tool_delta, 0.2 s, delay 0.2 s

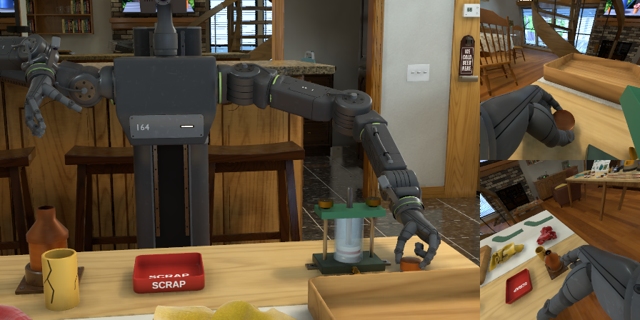R -384 157 1304, 73 62 -29, -57 31 -76, 81, tips 13 -10 103, 18 89 104, 3 90 105, -11 90 102, -24 88 86. L 332 425 1146, -46 69 -56, -77 0 63, 22, tips 13 -14 104, 13 -61 105, 5 -37 59, -8 -33 52, -17 -33 48. Base. Camera 447, 0 19 98, 100 1 0

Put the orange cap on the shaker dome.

R500500500500500500500 L578484469496500503485t501483497i502516497m500500496r500500497l500500498 B500500500
